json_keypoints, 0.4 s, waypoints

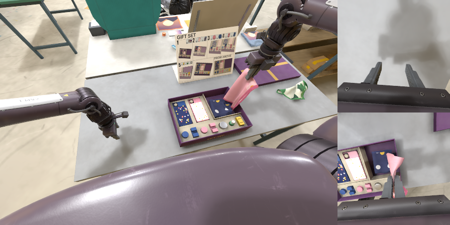R 457 -495 255, -1 1 -100, -10 -100 0, 4. L 428 192 48, 0 0 -100, -100 0 0, 55. Base. Head -14 60. Camera 121 -18 692, 48 -12 -87, -24 -97 0
{"right": {"points": [458.4, -495.7, 374.9, 458.5, -483.1, 255.0, 456.2, -506.9, 254.9]}, "left": {"points": [428.4, 191.0, 167.5, 390.5, 191.7, 47.7, 465.4, 191.4, 47.4]}, "base": [0.0, 0.0, 0.000], "head": [-0.246, 1.048]}

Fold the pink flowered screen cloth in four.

{"right": {"points": [459.5, -492.8, 355.5, 460.3, -482.2, 235.5, 457.1, -502.0, 235.5]}, "left": {"points": [428.0, 191.7, 167.5, 390.4, 192.0, 47.5, 465.4, 191.4, 47.5]}, "base": [-0.1, -0.5, 0.000], "head": [-0.258, 1.043]}
